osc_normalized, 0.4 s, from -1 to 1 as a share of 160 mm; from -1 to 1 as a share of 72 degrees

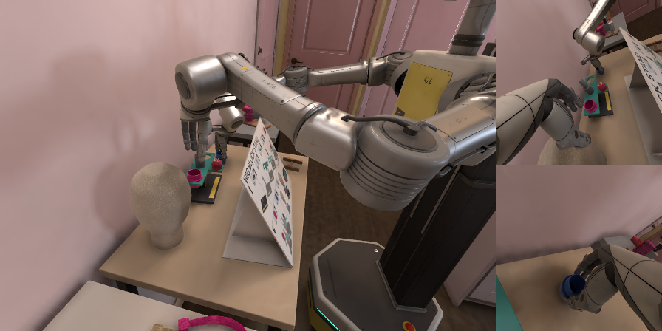R 761 -175 50, 0 0 -100, 44 -90 0, 41, tips 14 21 134, 25 78 135, 7 78 135, -11 78 131. L 733 223 259, 3 1 -100, -45 90 -1, 55, tips 13 -15 134, 25 -86 136, 6 -87 136, -11 -87 131. Base. Camera 556 786 558, 7 -86 -50, -99 -11 5

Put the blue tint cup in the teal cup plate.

[0.006, 0.004, 0.027, 0.000, 0.000, 0.000, 0.53, 0.001, 0.059, -0.012, -0.004, -0.021, -0.006, -0.005, -0.004, -0.005, 0.000, -0.021, 0.000, 0.000, 0.000, 0.000, 0.000, 0.000, 0.000, -0.05, 0.000, 0.000, 0.000, 0.000, 0.000, 0.000, 0.000, 0.000, 0.000, 0.000, 0.000, 0.000, 0.000, 0.000, 0.000]
